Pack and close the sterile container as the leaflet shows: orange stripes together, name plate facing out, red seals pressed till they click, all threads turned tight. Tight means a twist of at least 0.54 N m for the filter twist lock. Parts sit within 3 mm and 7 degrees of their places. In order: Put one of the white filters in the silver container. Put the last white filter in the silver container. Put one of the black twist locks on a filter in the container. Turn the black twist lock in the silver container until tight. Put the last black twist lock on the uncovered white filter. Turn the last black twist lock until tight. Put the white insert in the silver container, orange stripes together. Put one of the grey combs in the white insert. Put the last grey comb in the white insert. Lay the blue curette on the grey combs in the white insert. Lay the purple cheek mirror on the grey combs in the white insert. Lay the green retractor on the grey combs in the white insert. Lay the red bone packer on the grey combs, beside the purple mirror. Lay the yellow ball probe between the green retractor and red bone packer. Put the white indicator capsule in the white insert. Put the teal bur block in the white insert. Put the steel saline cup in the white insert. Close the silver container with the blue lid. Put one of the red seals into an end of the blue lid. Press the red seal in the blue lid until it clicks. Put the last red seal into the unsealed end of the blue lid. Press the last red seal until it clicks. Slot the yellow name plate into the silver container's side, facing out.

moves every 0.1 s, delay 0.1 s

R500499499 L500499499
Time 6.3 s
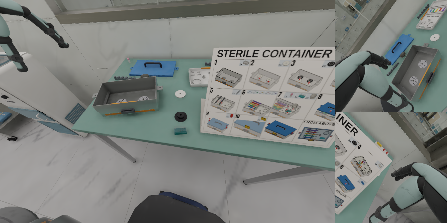C553 R630534286500600500529500596081t513490603i518589604m503590605e627527200 L431523311500600500471500404081t513510603i518411604m503410605e372522257 E517536

hold
R499500499e500499500 L500499499e499496498
Re500495498 Le498493495
R500499498e500493497 L499499499e497490493
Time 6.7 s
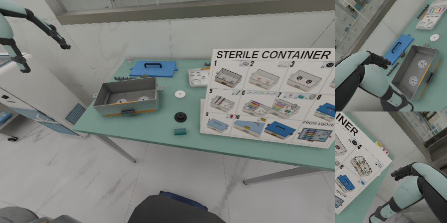C553 R630535287500600500529500596081t513490603i518589604m503590605e627528200 L431525311500600500471500404081t513510603i518411604m503410605e372523257 E517536

R500500498e500492497 L499500499e496487492
Re500490496 Le496484490
Re500489496 Le496481489
Re500489496 Le496480489
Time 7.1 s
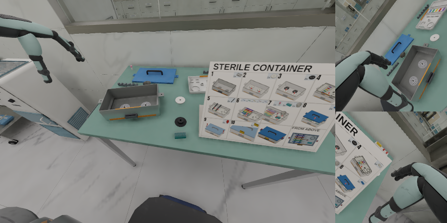C551 R632543291500600500529500596081t513490603i518589604m503590605e628531202 L433533316500600500471500404081t513510603i518411604m503410605e371526259 E517536

Re500489496 Le496478489
Re500490497 Le496478490
Re500489497 Le497477490
Re500490497 Le498478491
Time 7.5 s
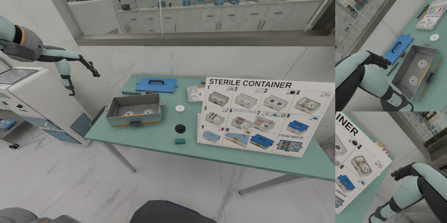C548 R634556297500600500529500596081t513490603i518589604m503590605e629538205 L435545323500600500471500404081t513510603i518411604m503410605e372529260 E517536

Re500492498 Le498481494
Re500492498 L500498499e498480494
Re499492498 Le498479494
R499498498e499492498 Le499479495
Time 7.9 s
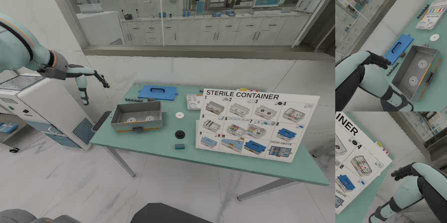C545 R635566302500600500530500596081t513490603i518589604m503590605e631543209 L437556328500600500470500404081t513510603i518411604m503410605e372530262 E517536

Re499493499 Le499482496
Re499496500 Le500487498
R500498499e500497500 L499498499e500491499
Le500495500
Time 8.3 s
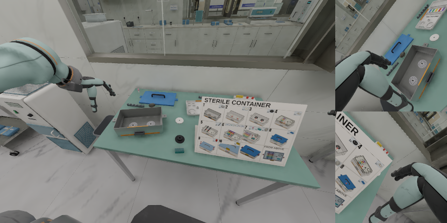C544 R637574306500600500530500595081t513490603i518589604m503590605e632548212 L438563332500600500470500405081t513510603i518411604m503410605e373529265 E517536

L500497499
hold
hold
hold
hold
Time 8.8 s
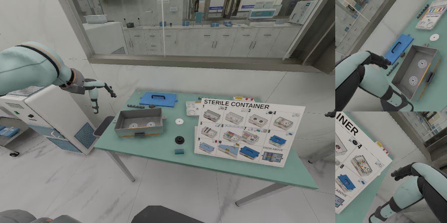C543 R637575306500600500530500595081t513490603i518589604m503590605e632548212 L438564333500600500470500404081t513510603i518411604m503410605e373530265 E517536

E498501
E483508
E458519
E438529
E436530
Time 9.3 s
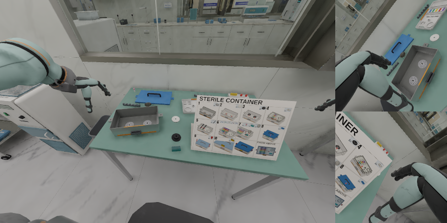C545 R631574315500600500523500597081t513490603i518589604m503590605e632548221 L431564329500600500477500403081t513510603i518411604m503410605e371529257 E513538

E456521
hold
hold
hold
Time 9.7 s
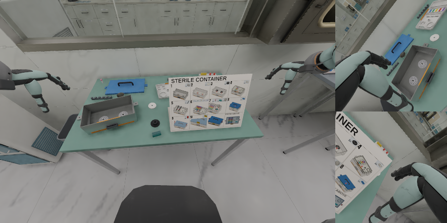C552 R609572343500600500502500600081t513490603i518589604m503590605e631545251 L411561313500600500498500400081t513510603i518411604m503410605e367527230 E501544

hold
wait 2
L499499499
L493502496
L479510488500499501500
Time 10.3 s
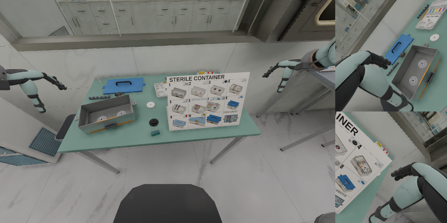C552 R608572344500600500501500600081t513490603i518589604m503590605e630545252 L410562312500600500499500400081t513510603i518411604m503410605e367527229 E500544

L465520478500499502500
L458529470e496532457
L462536467500500500500e499539456
L474535471500501499500e502537461
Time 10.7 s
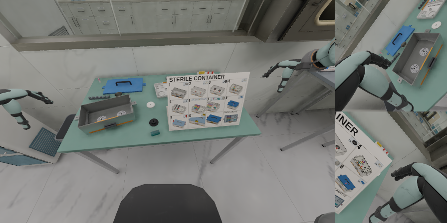C552 R608572344500600500501500600081t513490603i518589604m503590605e630545252 L395572302498600500500500400081t513510603i518411604m503410605e365535214 E500544

L486525479500501499500e504527474
L495512489
hold
L501499499
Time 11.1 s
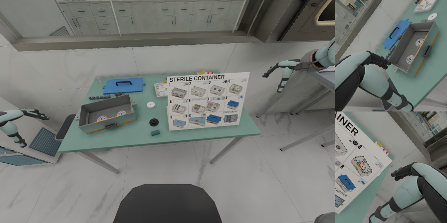C552 R609572344500600500501500600081t513490603i518589604m503590605e631546253 L389582295500600500499500400081t513510603i518411604m503410605e367548202 E500544

hold
L500498499500500499500
Rm500499500
Ri498500500m500487500
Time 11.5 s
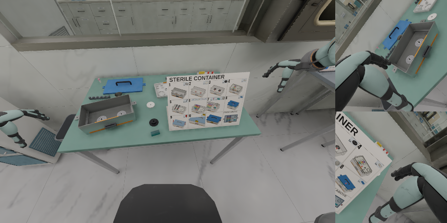C552 R608572344500600500501500600081t513490603i518589604m503590605e630545252 L389582295500600500499500400081t513510603i518411604m503410605e367548202 E500544

Ri497500500m500460488 L500499499
Ri496500500m501454471
Ri497500500m502466461
Rm502485470
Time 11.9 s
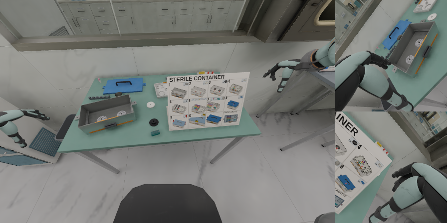C552 R608572344500600500501500600065t513490603i514589604m504545585e630545252 L389582295500600500499500400081t513510603i518411604m503410605e367548202 E500544

Rm501496485
hold
hold
B503498501
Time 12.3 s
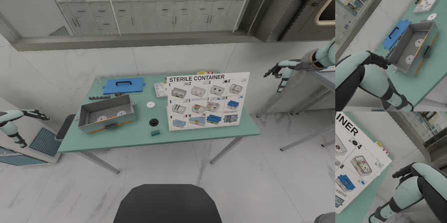C552 R608572344500600500501500600061t513490603i513589604m505537563e630545252 L389582295500600500499500400081t513510603i518411604m503410605e367548202 E500544

B510492503
B520484506
B531476510
B539470512
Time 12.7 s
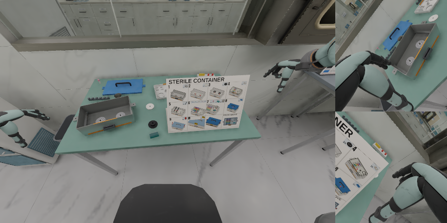C551 R609571345500600501501499600061t513490603i513589604m505537563e631546253 L390583296501600501499501400081t513510603i518411604m503410605e367548203 E500544

B545465514
B547463515
B547464515
B544466513
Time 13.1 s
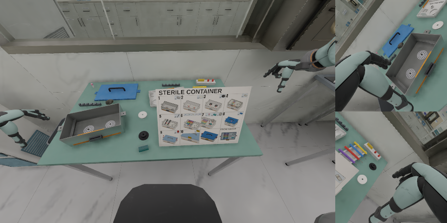C552 R608572344500600500501500600061t513490603i513589604m505537563e628546249 L389582295500600500499500400081t513510603i518411604m503410605e364548200 E500544

B539470511
B531477510
B521484507
B510492503
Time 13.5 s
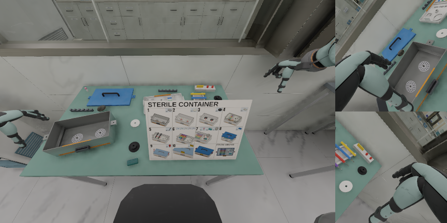C552 R608572343499600500501501600061t513490603i513589604m505537563e628545249 L389582295500600500499500400081t513510603i518411604m503410605e365548199 E500544

hold
hold
hold
hold
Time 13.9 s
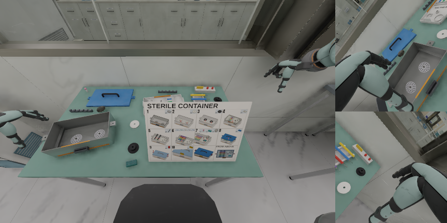C552 R608571344500600500501500600061t513490603i513589604m505537563e631545253 L389582295500600500499500400081t513510603i518411604m503410605e367548202 E500544

hold
hold
hold
hold
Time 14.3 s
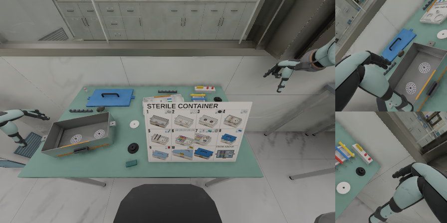C552 R608572344500600500501500600061t513490603i513589604m505537563e630546252 L389582295500600500499500400081t513510603i518411604m503410605e366548202 E500544

hold
R492506505500494500500
R484515512500486500500
R477524519500479500500
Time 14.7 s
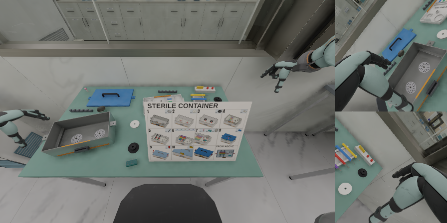C552 R606574346500600500494500600061t513490603i513589604m505537563e630547254 L389582296500600500499500400081t513510603i518411604m503410605e367548203 E500544

R472530523500475500500
R471537522501475500500
R474543518501478500500
R484549511501486500500
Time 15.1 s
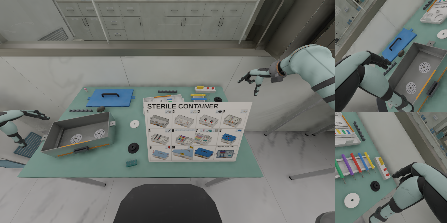C552 R594589355500600500459500591061t513490603i513589604m505537563e624560265 L389582295500600500499500400081t513510603i518411604m503410605e367548202 E500544

R493554504501494500500
R498555500
R501556499
R501554499500500500500
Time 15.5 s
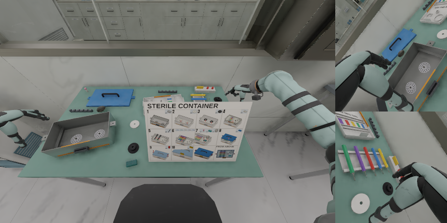C552 R591614358500600500451500587061t513490603i513589604m505537563e619574268 L389582295500600500499500400081t513510603i518411604m503410605e367548202 E500544

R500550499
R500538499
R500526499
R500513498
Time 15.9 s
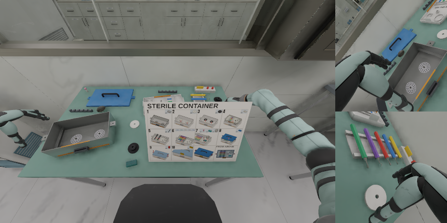C552 R591634358500600500451500587061t513490603i513589604m505537563e615585267 L389582295500600500499500400081t513510603i518411604m503410605e367548202 E500544

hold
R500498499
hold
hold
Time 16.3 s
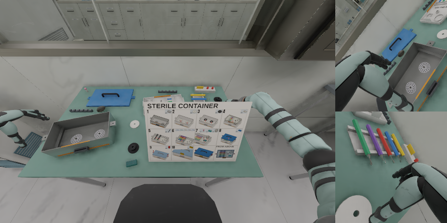C552 R591636358500600500451500587061t513490603i513589604m505537563e614586267 L389582295500600500499500400081t513510603i518411604m503410605e367548202 E500544

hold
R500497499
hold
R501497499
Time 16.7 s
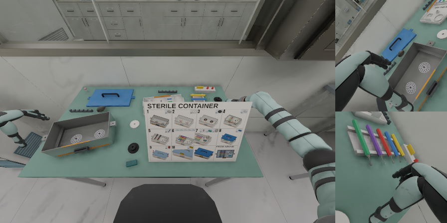C552 R591636358500600500451500587061t513490603i513589604m505537563e614586267 L389582295500600500499500400081t513510603i518411604m503410605e367548202 E500544

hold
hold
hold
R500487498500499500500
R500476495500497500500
